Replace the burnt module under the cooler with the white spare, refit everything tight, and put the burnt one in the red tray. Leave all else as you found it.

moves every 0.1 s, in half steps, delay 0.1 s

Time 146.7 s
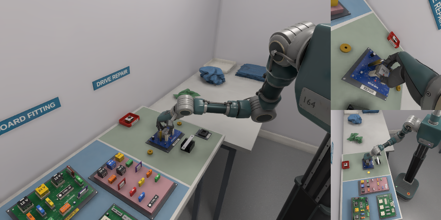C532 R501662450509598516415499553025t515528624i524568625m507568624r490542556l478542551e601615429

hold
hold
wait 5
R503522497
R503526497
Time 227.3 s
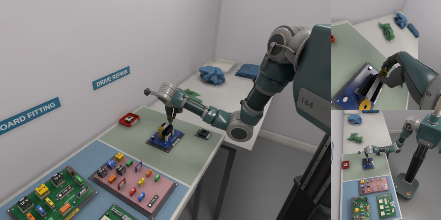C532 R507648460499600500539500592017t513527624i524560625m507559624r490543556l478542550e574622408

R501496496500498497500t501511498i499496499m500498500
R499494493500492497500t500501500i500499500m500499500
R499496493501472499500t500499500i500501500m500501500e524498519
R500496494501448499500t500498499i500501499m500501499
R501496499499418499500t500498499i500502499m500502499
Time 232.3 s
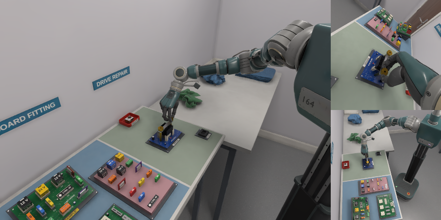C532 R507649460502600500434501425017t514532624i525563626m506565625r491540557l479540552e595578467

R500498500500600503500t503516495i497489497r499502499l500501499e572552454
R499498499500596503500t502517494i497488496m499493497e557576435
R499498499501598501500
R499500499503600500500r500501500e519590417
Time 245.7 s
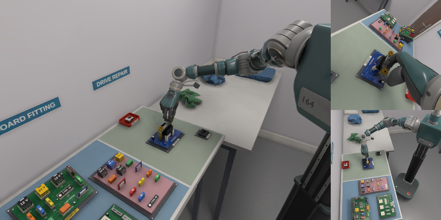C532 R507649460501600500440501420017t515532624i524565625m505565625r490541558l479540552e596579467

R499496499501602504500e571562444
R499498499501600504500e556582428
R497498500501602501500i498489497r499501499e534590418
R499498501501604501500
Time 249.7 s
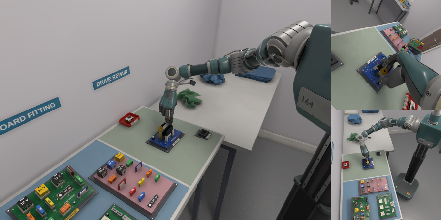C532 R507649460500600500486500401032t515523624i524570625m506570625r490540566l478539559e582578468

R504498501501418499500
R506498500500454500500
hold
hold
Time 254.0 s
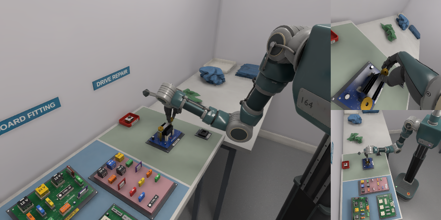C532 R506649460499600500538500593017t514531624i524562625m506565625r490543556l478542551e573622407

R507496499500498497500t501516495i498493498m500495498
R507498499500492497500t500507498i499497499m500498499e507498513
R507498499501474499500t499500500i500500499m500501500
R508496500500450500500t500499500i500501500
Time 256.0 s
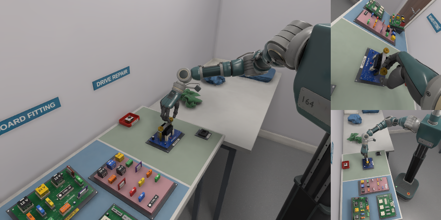C532 R507649461500600501435501424032t515523624i524570625m506571625r490540566l479540559e597580466

R500498497500378500500
R501496499500386500500
R503496500501398499500
R506498500500428497500
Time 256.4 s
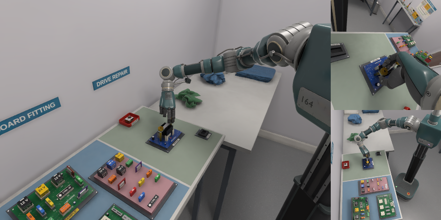C532 R506649460499600500512500401032t515523624i524570625m506571625r490540566l479540559e575576467

R504498499501464499500
hold
R504498499500500500500
hold
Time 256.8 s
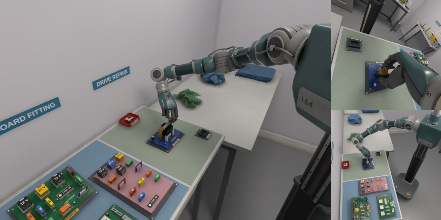C532 R506649461500600501544500410032t515523624i524570625m506571625r490540566l479540559e568576466

hold
hold
hold
Rt500502500i499497500m500498500
Rt500504500i499495500m500496500
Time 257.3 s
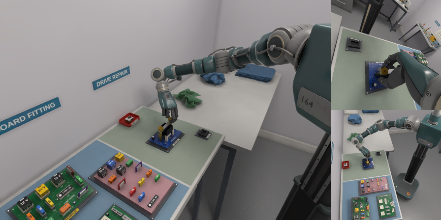C532 R506649461500600500543500410032t515523624i524570625m506571625r490540566l479540559e567576466

hold
Rt500504500i501500500m501496500
Ri500501500m501496501
Rt500503500m500501500
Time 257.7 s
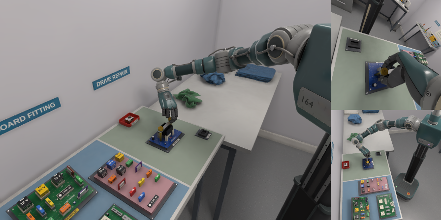C532 R507649461500600500543500410025t515527624i524567626m506567625r490540566l479540559e568576466

Rt500503501
Rt500503500
Rt500504500
Rt500505500
hold
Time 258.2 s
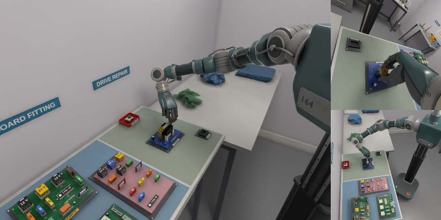C532 R506649461500600500543500410021t515532625i524568626m506568625r490540566l479540559e567576466

Rt500504498i500497499m500497499
Rt501510496i499493498m500494498r500500497l500500498
Rt502517494i499490498m500491497
R504498496500504500500i499491498r500500497l501500497
R504498496501524501500r500500497
R506498497501552501500t502517494r500500497l501501498
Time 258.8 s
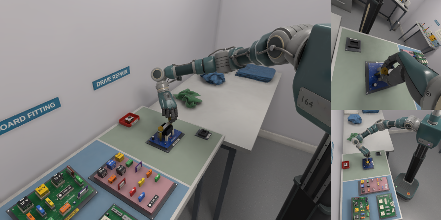C532 R506649461500600500541500409018t515533624i524566625m506566625r490540563l479540557e568576466

R504498496500584503500r500500497l500500498
R503498497500608503500r500500497l500500498
R503498497500620503500
R503498497500622503500r500501497l500501498
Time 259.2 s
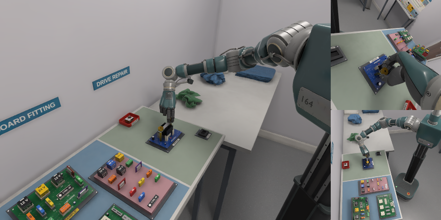C532 R507649461500600501480501402017t515533624i524566625m506566624r490540559l479540554e581576468

R500498497500616503500
R499498499500610503500
R499498499499604501500r499501499l500501498e575532465
R499498499500602503500e564566442
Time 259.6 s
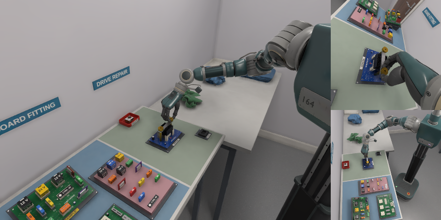C532 R508649460500600501416501446017t515533624i524566625m506566625r490541557l478541552e602580465

R497498497500602503500e549584427
R497498497501604501500r500502499e527594414
R497498500500606500500
R497498500500614500500
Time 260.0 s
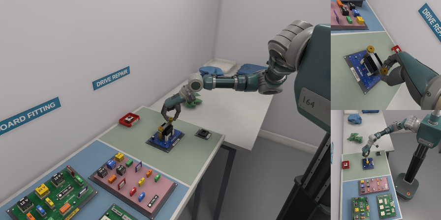C532 R508649460500600500401500515017t516533624i524566625m506566625r490542556l478542551e613595451

R497498500503620500500
R497498500503624500500
R499498501501624499500
R499500501501624499500e380548410
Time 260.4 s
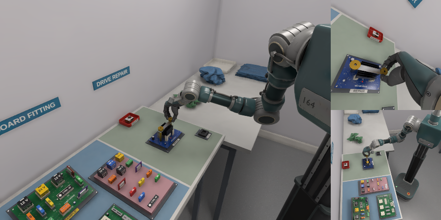C532 R507649459499600500445500583018t516532624i524565625m506565624r490543556l478542551e605615427

R500498500501622499500t500518494m500496499e375526433
R501498501501612499500
R503498500500594497500
R503498500500558497500
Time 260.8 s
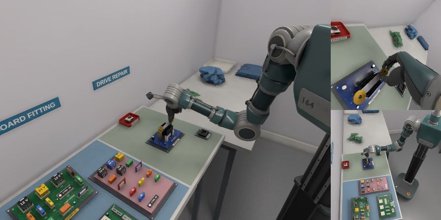C532 R506649459498600500522500598018t514532624i524564625m506565625r490543556l478542551e582622410

R506498500500524497500t503519493m500495498
R506498500
hold
Rt502514496i499495499m500496499
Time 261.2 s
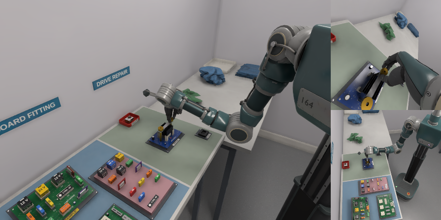C532 R506649459499600500539500592018t514532624i524565625m507565625r490543556l478542551e573622406

R504498501500496497500t501505499i500498500m500499500
R504498501500490497500t500499500i500501500m500501500
R504498501501472499500t500499500e530500521
R504498501499448499500t500499500i500502500m500503500
R506500500499418499500t499500499i500503500m500503500
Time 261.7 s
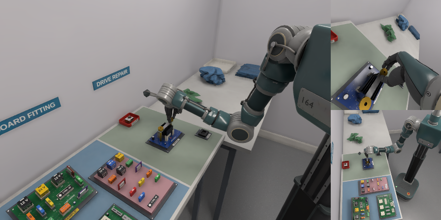C532 R506649460499600501532499595022t515528625i524565625m507566625r490543556l478542551e576622408

R504500499500392497500t499496499i500505500m500504500r500499501l500499501e613484569
R504500499500378497500t499496499i500503500m500502500r500499502
R503500500500374497500t500496500r500498506l500499504
R501502499499374499500t500499500r500499504e601426617
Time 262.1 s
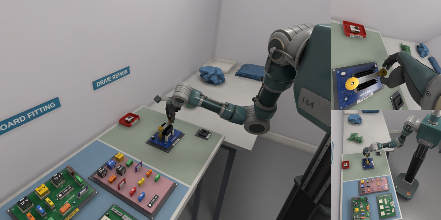C532 R507649460500600501466499594030t514524624i524570625m507570625r490542557l478541551e596619420

R500500497499376499500t501500500l501499506
R500500497499382499500r500498503
R500500497499388499500r500498504l501499504
R500500497499394499500
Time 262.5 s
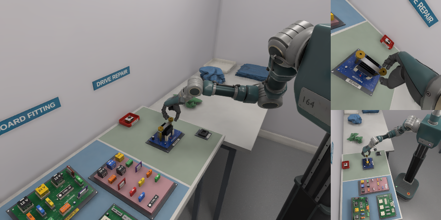C532 R507649460500600501407500537031t515523624i524570625m507570625r490540562l478540557e612602444

R500500497499402499500r500500502e471398590
R500502497499406499500r500501501
R500502497499406499500r500501501e443466536
R499500499500404500500r500501501
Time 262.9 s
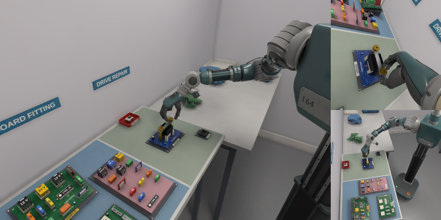C532 R507649460500600501405501468031t515523624i524570625m507570625r490539565l479539559e609582462

R500498497499398499500
R500498497499388499500
R500498497499380499500
R500500500500378500500
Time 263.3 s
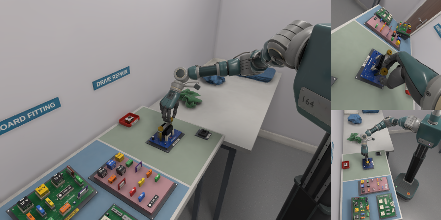C532 R507649460500600500449500414031t515523624i524570625m507570625r490540566l479539559e593579467

R503498500501384499500
R503496500501396499500
R504496499501424499500
R506498500501462499500
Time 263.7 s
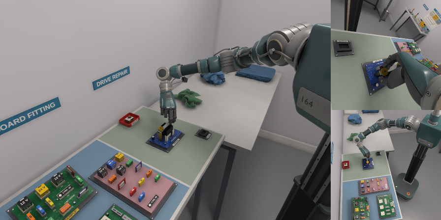C532 R507649460499600500527500404031t515523624i524570625m507570625r490540566l479539559e572576467

R506500500
hold
R503498497500500500500
hold
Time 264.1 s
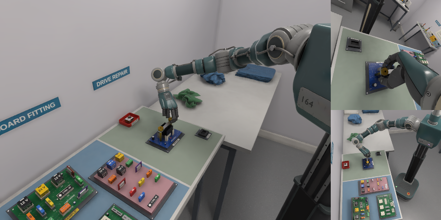C532 R507649461500600500543500410031t515523624i524570625m507570625r490540566l479539559e568576466

hold
hold
Rt500502500i500498500m500498500
Rt500504500i500495500m500496500
hold
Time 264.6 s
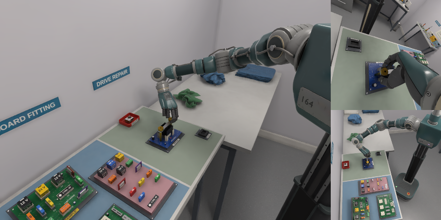C532 R507649461500600500543500410029t515524624i524569625m507569625r490540566l479539559e568576466

Rt500503500i500495500m500496500
Rt500503500i499500500m500501500
Rt500503500
Rt500503500
Rt500503500
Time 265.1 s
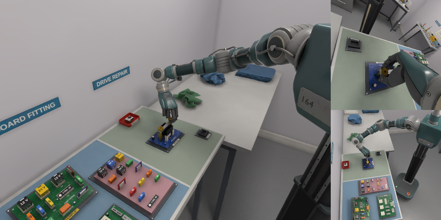C532 R507649461500600500543500410023t515529624i523567625m507568625r490540566l479539559e568576466

Rt500503500
Rt500499500
Rt500505498i500496499m500497499r500500499l500500499
Rt500508498i500495499m499496499r500500497l500500497
R503498497500504500500l501500497
R503498497500524500500t501509498i499495499m500496499r500500497
R503498497499548501500t501511496i499494498m500495498r500500497l501501498
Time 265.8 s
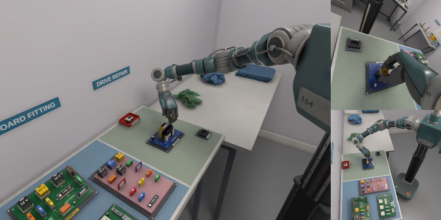C532 R507649461500600500541500409019t515531624i524565625m506567625r490540563l479539557e568576466

R503498497500580503500t501512496i499493498m500494498l500500498
R503498497500606503500t501513496i499492498m500493498r500500497l500500498
R503498497500620503500t501514496l500500498
R501498499499622501500t501513496i498493498m500495498r500501497l500501498e610514495
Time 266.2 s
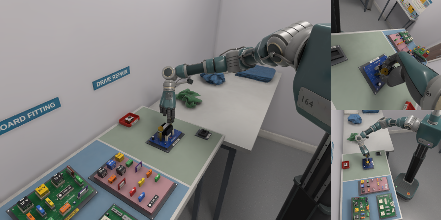C532 R507649461500600500482500402018t515532623i524565625m506566625r490540560l479539554e581577468

R500496500500616500500t502514496l500501498
R499496499501610501500t502513496r500501498
R499498499500604503500l500501499e578530468
R499496499500600503500r499501499l500501499e567566442
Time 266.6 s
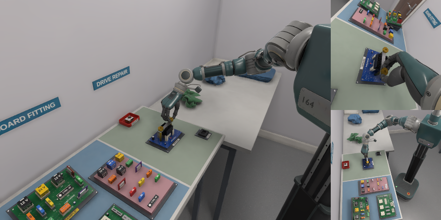C532 R508649460501600501417501445018t515532624i524565625m506566624r490541557l479541552e602578466

R499496499500598503500e550582428
R497498500501598501500r500501499
R497498500501600501500t502514496i499491498m500494498r500501499e510596408
R499498501501608501500
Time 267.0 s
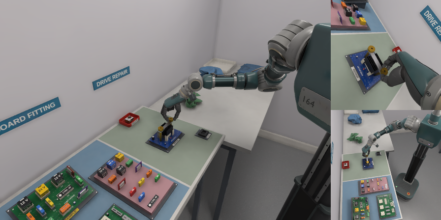C532 R507649460500600500401500510018t515532624i524565625m506565624r490542556l478541551e613592453

R500498500501618499500t502517494i498490497m500494498
R500498500501624499500t502520493r500501500
R500498500501624499500i497490497
R501498501501624499500t504520493m499494498e385556400
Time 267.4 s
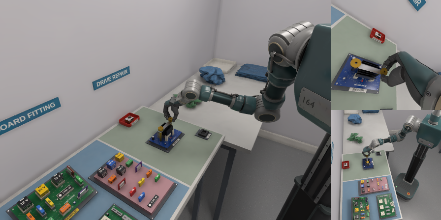C532 R507649459499600499439500580017t514532624i524564625m507564624r490543556l478541551e606614429

R501498501501624499500e376532429
R503498500500616497500e380514450
R503498500500602497500t509520493
R501498499500570497500t511520493m500496499
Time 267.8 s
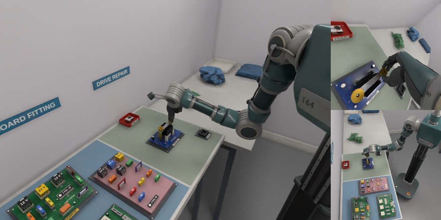C532 R507649460498600500517501598016t509532623i523564625m506563624r490543556l478541551e584622412

hold
R500496500501508499500t514519494i499489497m500499500
hold
Rt515519493i498489496
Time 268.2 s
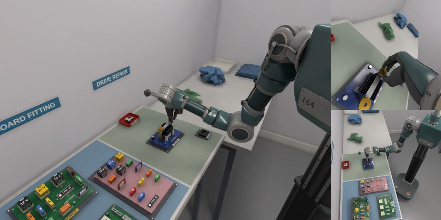C532 R507649459499600500539500592014t509534623i524564625m506561623r490543556l478541551e574622408

Rt514517494
Rt506508499i499495499
Rt500499500i501500500m500501500
Rt500499500i500501500
Rt501499500i500502500m500502500
Rt502499500i500503500m500503500
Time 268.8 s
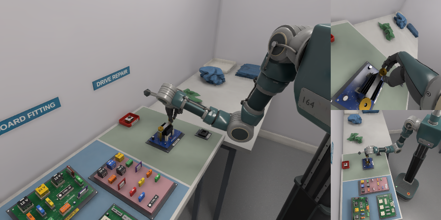C532 R507649460499600501539500592017t507531623i525565625m506562623r490543556l478541551e574622408

Rt502497500i500504500m500504500
Rt505489500i500509500m500511501r500498503l500499501
Rt507481500i500513500m500516501r500497504l501498505
Rt505481501i500516500m500519501r500498507l500499504
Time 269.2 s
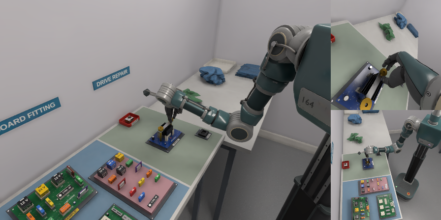C532 R506649460499600501539500592027t509526623i524571625m506568624r490542557l478541551e574622408

Rt503483501i499516500m500518501l500499503
Rt501486501i499514500m500515501r500500504l500500502
Rm500508500
Rt500496500i500503500r500500502l500500502
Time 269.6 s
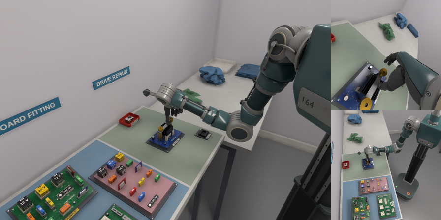C532 R506649460499600500539500592073t515503625i524591626m506591626r490540564l478539556e574622408

hold
R501490499l500500502
R501478499
R501460499500494500500l501500501
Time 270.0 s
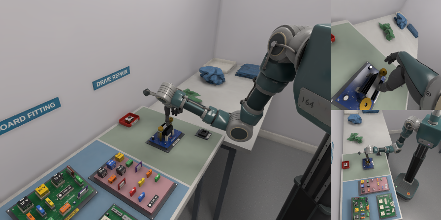C532 R506648460500600500539500592079t515499625i524594626m506594625r490540566l478539559e573622408

R501448499500482500500
R507430496500462500500e513500510
R513412493500440500500e531500520
R528404483500424500500e555498536
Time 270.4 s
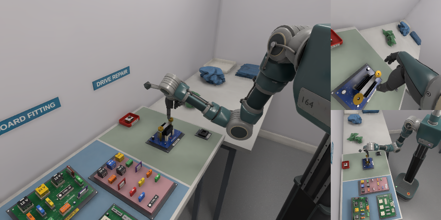C532 R507636459500600500521500598080t515499625i524594626m506594625r490540566l479539559e574621410

R543408475500414500500e576494549
R557424464500416500500e587492540
R564440459500426500500e589490527
R558458462500446500500e573490515
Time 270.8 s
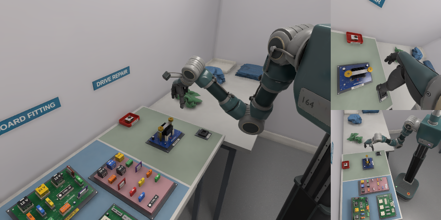C532 R516619454499600500464499593080t515499625i524594626m506594625r490540566l479539559e588621418

R544472471500466500500e558486516
R524486482499482499500e535488516
R509494492e514492511
Re501498504
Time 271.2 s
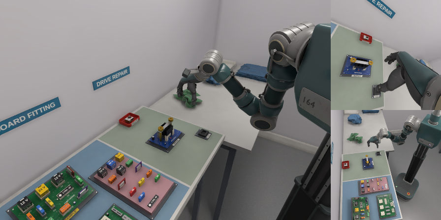C532 R524614449500600500444500583080t515499625i524594626m506594625r490540566l479539559e601618421

hold
hold
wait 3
R500500500
hold
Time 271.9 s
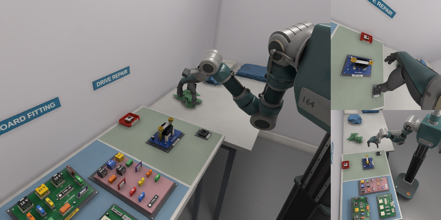C532 R524614449500600500444500583080t515499625i524594626m506594625r490540566l479539559e601618421

hold
hold
hold
hold
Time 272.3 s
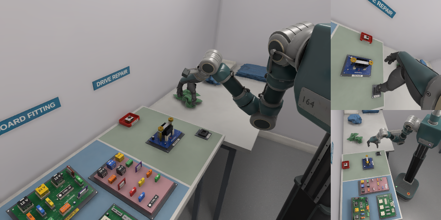C532 R523614449500600500444500583080t515499625i524594626m506594625r490540566l479539559e601618421

hold
hold
hold
hold
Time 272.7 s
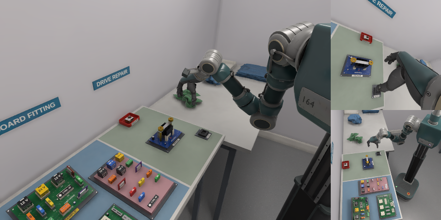C532 R523614449500600500444500583080t515499625i524594626m506594625r490540566l479539559e601618421

done
